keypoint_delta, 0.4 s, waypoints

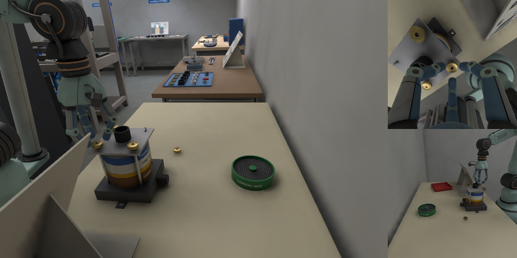R -248 247 449, -1 100 0, -98 -1 -21, 33, tips 0 -24 147, 21 12 147, -21 12 147. Base. Camera 431, -2 47 88, 100 5 0

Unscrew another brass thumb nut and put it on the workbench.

R500518501490500496512500500t500507500i495497500m505497500 B500500500
